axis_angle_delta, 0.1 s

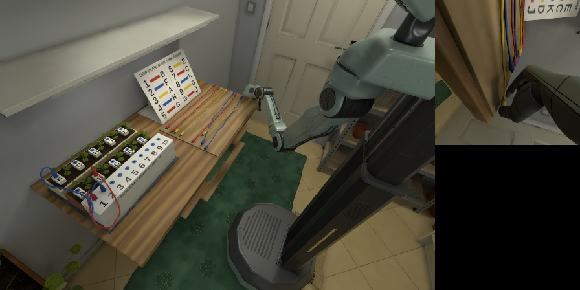R 507 -591 818, -3 -80 -61, 100 -4 0, 14, tips 19 33 149, 21 79 150, 8 52 90, -14 48 80. Base. Camera 192 675 1613, 27 -64 -72, -88 -47 9

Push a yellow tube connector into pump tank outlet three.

position: -0.1 0.1 -0.4; gripper: 0.9; thumb: 0.0 0.3 -0.1; index: 0.0 -0.3 -0.1; middle: -0.1 0.0 -0.1; ring: 0.0 0.0 0.0
